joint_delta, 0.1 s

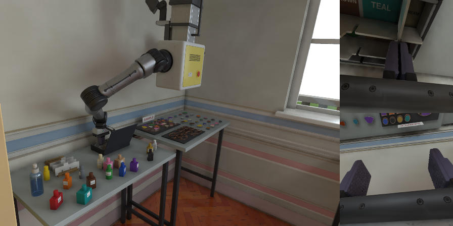R joints 120 74 -84 140 -57 105 -109, 281 -300 1442, 0 0 -100, 0 100 0, 94. L joints 37 53 -83 97 51 -60 49, 380 312 895, 0 -1 -100, 5 100 -1, 2. Torso joints 585. Base. Camera -643 1210 1476, 48 -84 -26, -85 -52 7

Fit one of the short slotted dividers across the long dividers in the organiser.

L499500500500498501501512 B500500500
